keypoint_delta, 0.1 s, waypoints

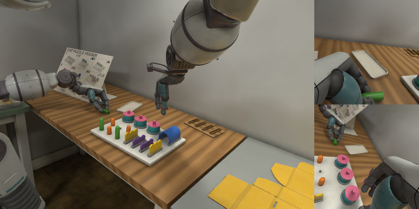R 47 318 815, 1 100 1, -16 -1 99, 31, tips 22 33 154, 34 83 155, 9 84 155. L -251 455 1084, 53 71 -46, -66 1 -76, 3, tips 23 -40 153, 24 -73 155, 9 -54 87. Base. Camera 473, 3 35 94, 100 -8 0

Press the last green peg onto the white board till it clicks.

R499500500501500497500500505t500500500i500500500 L501500500502500503496500496t499495499i501506499m500500496 B500501500
